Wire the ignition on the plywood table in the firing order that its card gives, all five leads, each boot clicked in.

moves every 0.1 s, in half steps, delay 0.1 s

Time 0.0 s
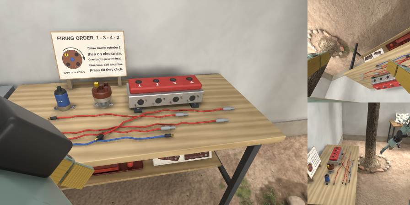C536 R493564272537585537424505565176e421391195

hold
B505500500
B516500500
B531500500
B544500500
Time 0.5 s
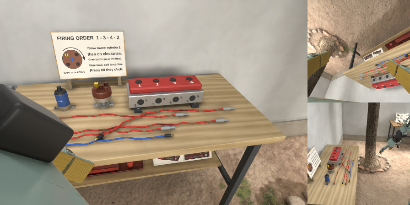C536 R491564278537585537424504565176e419391201

B552499500
B554499500
B550500500
B541500500
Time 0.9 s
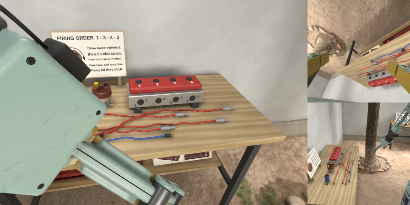C536 R487564302537585537424505565176e415391223

B527500500
hold
hold
hold
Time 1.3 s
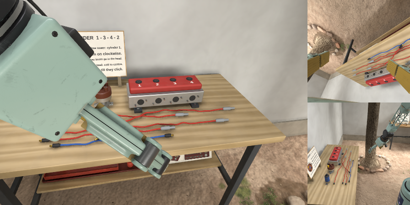C536 R487564306537585537424505565176e414391230

hold
hold
hold
hold
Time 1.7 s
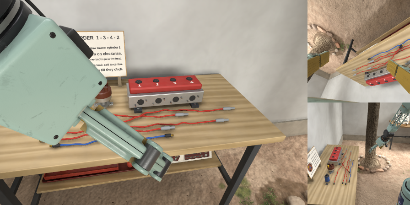C536 R486564306537585537424505565176e414391229

R501500503500498500500
R501504506497496501500
R500506510496494499500
R501508513494492501500
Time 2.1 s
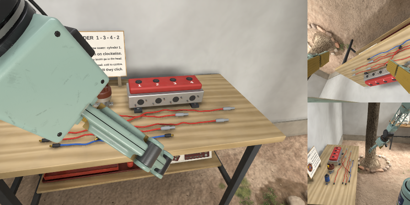C536 R486565307536586537422506563176e415391231

R500508517494488501500
R503510521493486500500
R499512526492484502500
R500514529489482502500
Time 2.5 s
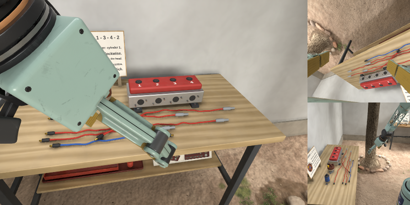C536 R487567311532588535417508554176e418393234

R499516533489478502500
R497518537489474502500
R496518541489472502500
R497520544489470502500
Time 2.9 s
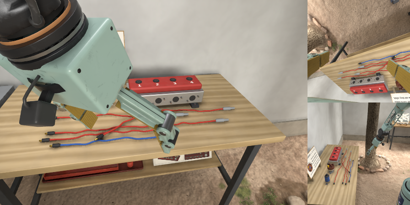C536 R487571318524592532408512537176e423396241

R494520544486468503500
R494522544486466503500
R494524547487464505500
R493526549488462507500
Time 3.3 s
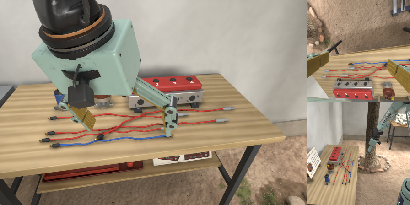C536 R486576329514596525401512508176e428401251

R491526549488458507500
R489526548488456507500
R488526550490456508500
R487528551492454509500
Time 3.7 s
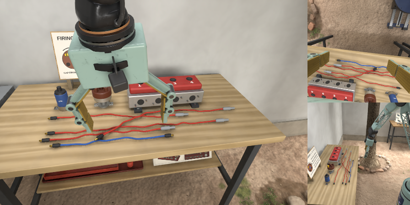C536 R483582340502598518404506475176e434408262

R485526550493454510500
R484526548493452510500
R483526546492450512500
R479526544494450513500
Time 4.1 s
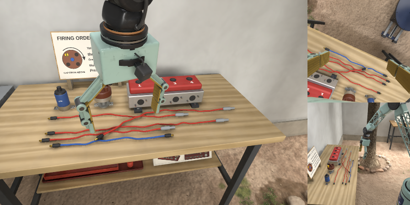C536 R480587350489599509419497441176e440417274

R478526546495450514500
R477524545497450515500
R476522542499450516500
R477522537500450517500
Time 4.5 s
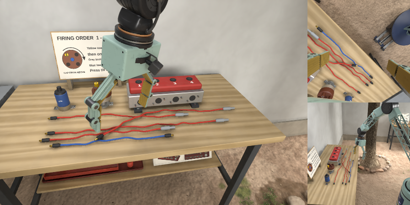C536 R475592358478598501444488418176e445428286

R475520536499450519500
R475520536501450520500
R475518534503452521500
R475516529503454521500
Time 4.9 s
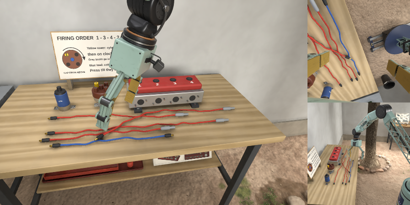C536 R470596365467594490480482404176e449440298

R476516527503456521500
R475514526504456522500
R475512522504458522500
R476512520504460522500
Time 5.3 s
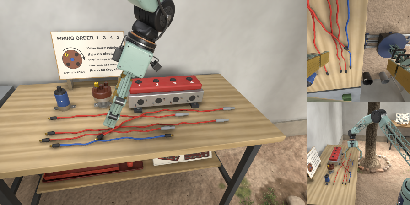C536 R465598371459589479516484403176e451452308

R478510519504462522500
R479510517506464523500
R480508515506466523500
R481508514504470522500
